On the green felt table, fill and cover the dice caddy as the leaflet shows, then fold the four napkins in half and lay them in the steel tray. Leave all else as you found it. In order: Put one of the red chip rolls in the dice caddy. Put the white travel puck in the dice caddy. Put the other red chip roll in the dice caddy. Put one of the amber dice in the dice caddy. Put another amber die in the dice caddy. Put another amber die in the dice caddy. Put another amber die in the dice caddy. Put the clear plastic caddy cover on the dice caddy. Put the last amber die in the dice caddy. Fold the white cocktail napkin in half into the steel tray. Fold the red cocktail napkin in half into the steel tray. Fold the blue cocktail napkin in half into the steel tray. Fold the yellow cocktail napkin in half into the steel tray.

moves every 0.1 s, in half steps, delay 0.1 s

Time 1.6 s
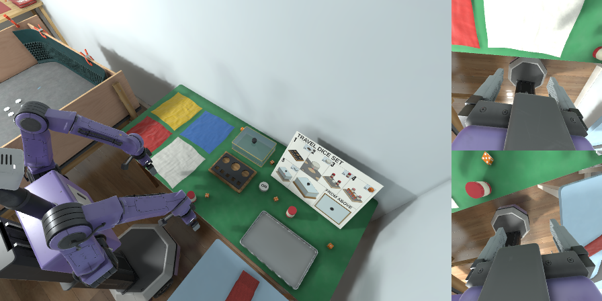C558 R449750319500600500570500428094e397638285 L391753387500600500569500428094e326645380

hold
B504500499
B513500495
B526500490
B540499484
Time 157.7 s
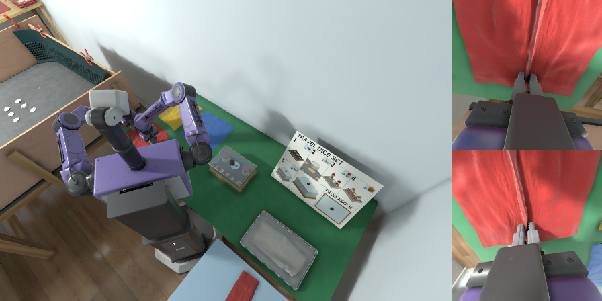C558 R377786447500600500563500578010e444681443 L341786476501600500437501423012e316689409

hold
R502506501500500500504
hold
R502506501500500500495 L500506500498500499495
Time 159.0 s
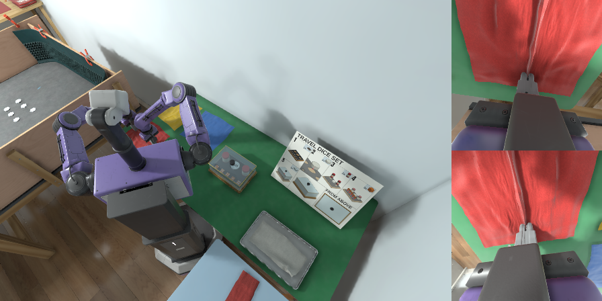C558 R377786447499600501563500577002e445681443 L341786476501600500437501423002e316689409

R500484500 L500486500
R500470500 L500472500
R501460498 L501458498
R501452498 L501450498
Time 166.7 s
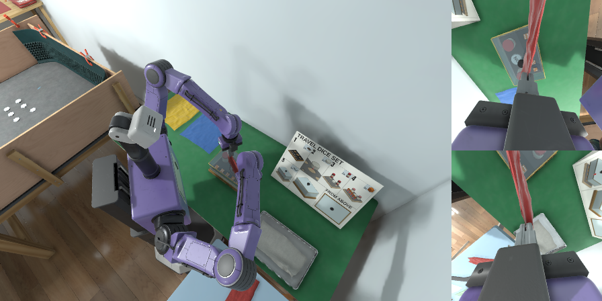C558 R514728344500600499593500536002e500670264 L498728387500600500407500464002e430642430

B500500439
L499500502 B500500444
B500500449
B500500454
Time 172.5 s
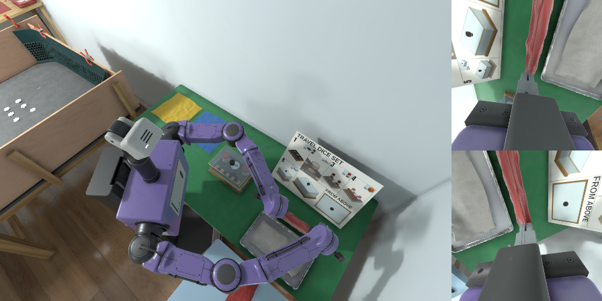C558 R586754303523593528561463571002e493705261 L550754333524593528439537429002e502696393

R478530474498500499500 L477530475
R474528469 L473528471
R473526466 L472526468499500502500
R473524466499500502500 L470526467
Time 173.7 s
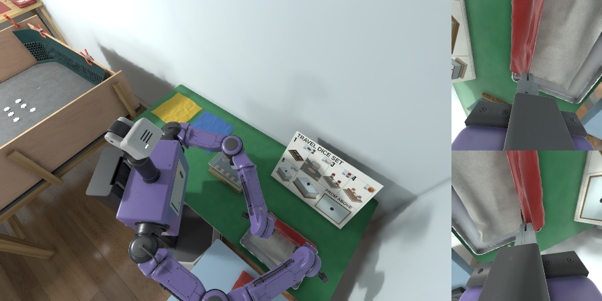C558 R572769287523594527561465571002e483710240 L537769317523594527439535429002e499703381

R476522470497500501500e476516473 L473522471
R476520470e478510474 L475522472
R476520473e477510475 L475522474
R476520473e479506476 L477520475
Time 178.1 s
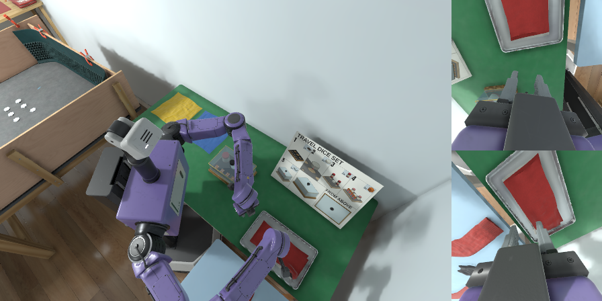C558 R536750288508600504588491546039e470693229 L514749329508600503412509453037e503698409

R433484565498532508500 L481484586499534506500e484510588
R433484565498532508503 L482486584500534509500e481516586
R433482565498532508500 L483486582500534509500
R432482567499532506500e512466528 L482484580500532509503
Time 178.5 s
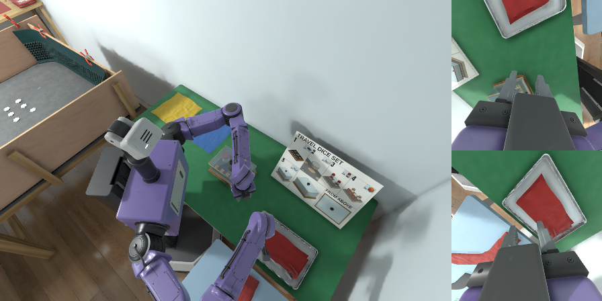C558 R523747300505600501596495527042e471687232 L510746345505600501404505472041e500700426

R436484565501530507500 L484486576501530507500
R440486560501528507500 L485486570501528507500
R453488549501522507500 L489490556501524505500
R466492536500516504503 L492492539500516504500
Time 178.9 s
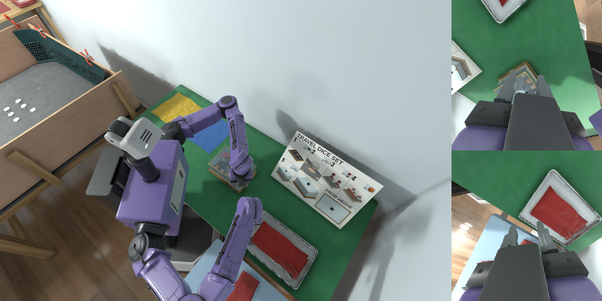C558 R512744312501600500600499509042e473681237 L508744358501600500400501491044e495701439

R482496520501510503500 L495496520501510503500e491506516
Le498506503
R499498502
hold
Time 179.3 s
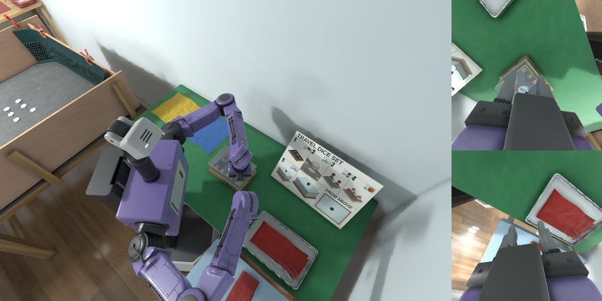C558 R509743315499600500600501503045e474678240 L507743362500600500400500497044e492702443

hold
hold
hold
hold
B500500501
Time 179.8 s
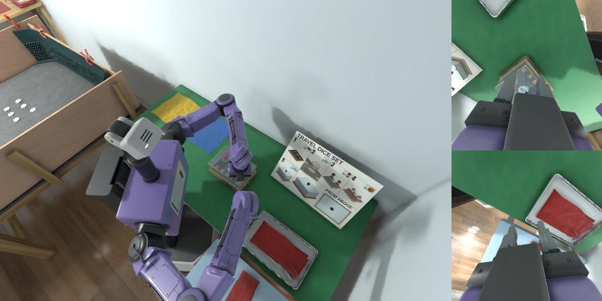C558 R509743315499600500600501503045e474678240 L507743362500600500400500497044e493702443

B500500507
B500500516
B500500526
B500500534
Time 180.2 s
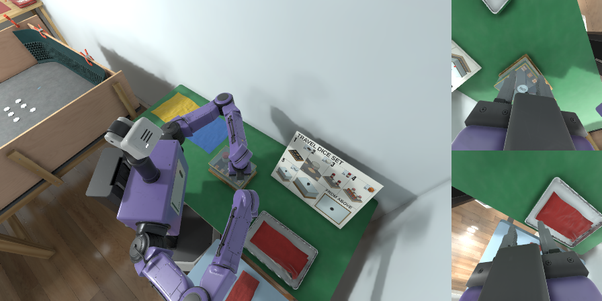C558 R509743318499600500600501506045e476678241 L506743365500600500400500494044e491702445

L501500503 B500500542
R499500502 B500500549
L499500502500498500500 B500500556
B500500562
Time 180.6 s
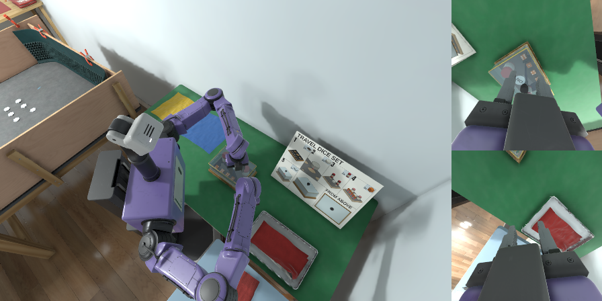C558 R512743331499600500598501518045e487678249 L503743377500600500402500482044e479702454

B500500568
R499500502 L499500502 B500500574
B500500578
B500500582
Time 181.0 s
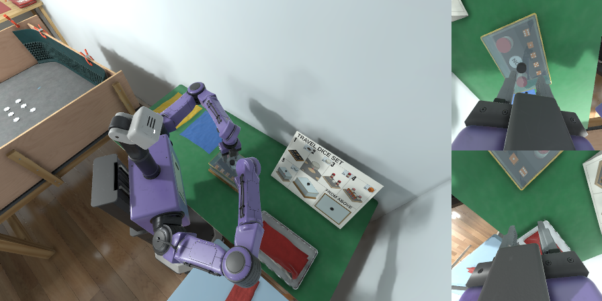C558 R513743352499600500593501538045e504678266 L495743395500600500408500462044e456702465

R499500502500498500500 B500500584
B500500586
B500500587
B500500588
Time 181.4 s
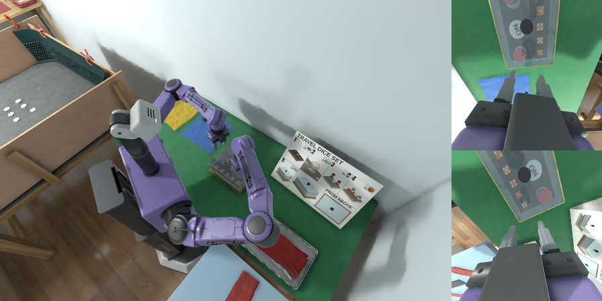C558 R508743377499600499580501560045e520678291 L480743414500600500420500440044e426702473

B500500587
B500500585
B500500582
B500500579
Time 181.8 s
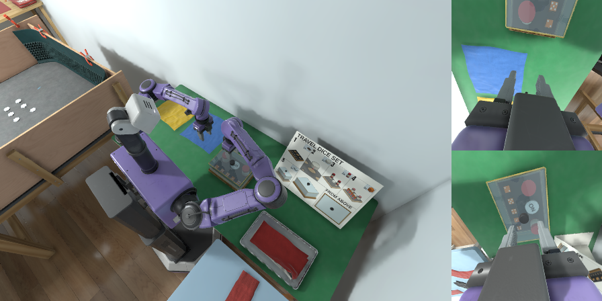C558 R497743400499600499563501578045e530678320 L461743429500600500437500422044e394702473

B500500575
B500500570
B500500564
B500500557
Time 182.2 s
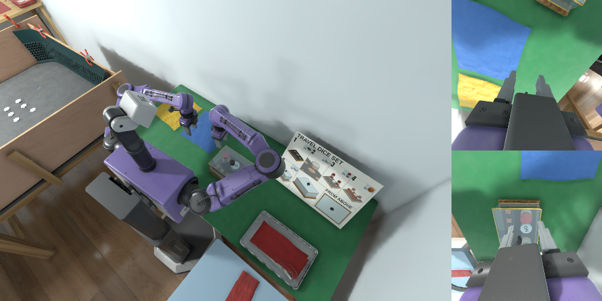C558 R483743417500600499545501589045e533678347 L442743438500600500455500411044e367702466

R503500499 B500500550
B500500542
B500500535
R501500498 B500500527
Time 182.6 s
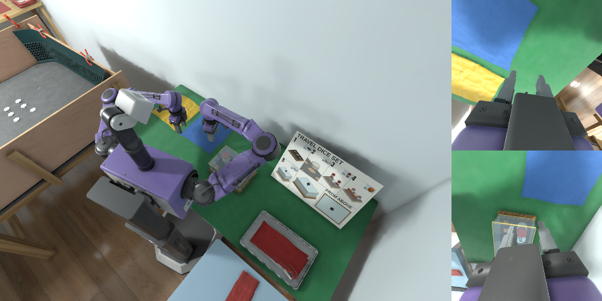C558 R473743427500600499533501595045e531678365 L428743442500600500467500405044e349702459

L503500499 B500500518
R501498498500502500500 B500500509
hold
R503500499
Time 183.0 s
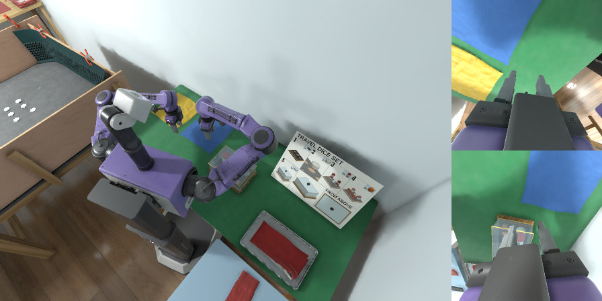C558 R469743429500600499529501596045e530678372 L424743442500600500472500404044e343702455

hold
hold
hold
hold
Le496470495
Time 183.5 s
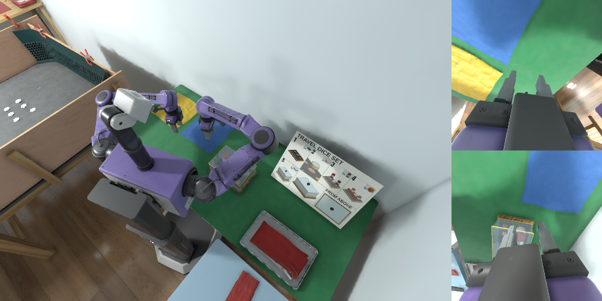C558 R469743429500600499529501596045e530678372 L424743442500600500472500404044e343702455

Le493440489
Le489418482
Le494416478
Le496416475
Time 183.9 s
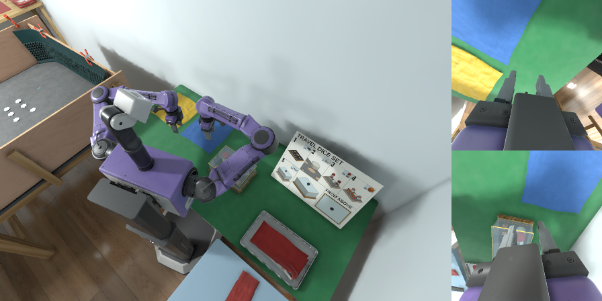C558 R469743429500600499529501596045e530678372 L424743442500600500472500404044e342694453

Le501418470
Le504418465
L500498500500498500500e508418461
Le511416456
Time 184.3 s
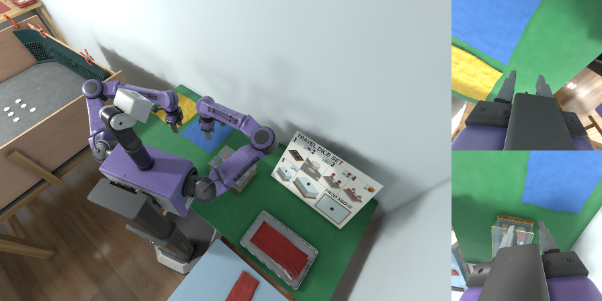C558 R469743429500600499529501596045e530678372 L424743442500600500471500404044e342678448

Le516418452
L499500502e521420447
Le518440457
L499498502
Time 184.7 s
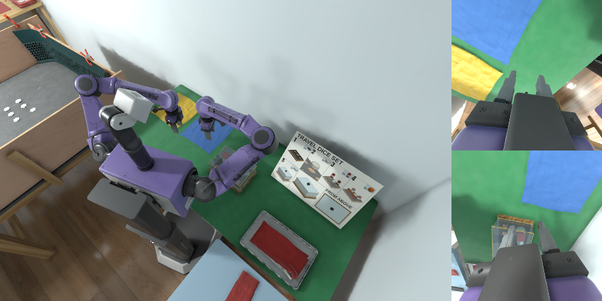C558 R469743429500600499529501596045e530678372 L424743442500600500472500404044e345664440

hold
hold
hold
hold
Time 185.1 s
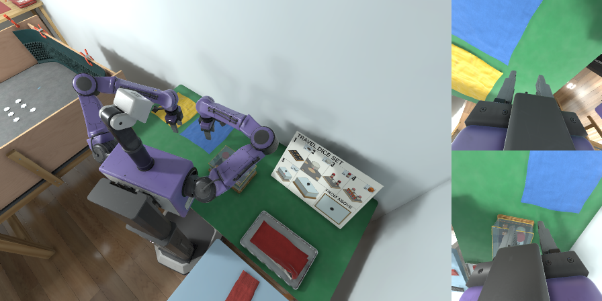C558 R469743429500600499529501596045e530678372 L424743442500600500472500404044e346660437

R503504506500502500500 L506504510500502500500
R505510515500504500500 L509510524500506500500
R510518527500510500500 L515518546498510499500
R513524537501514498500 L522524563499514497500
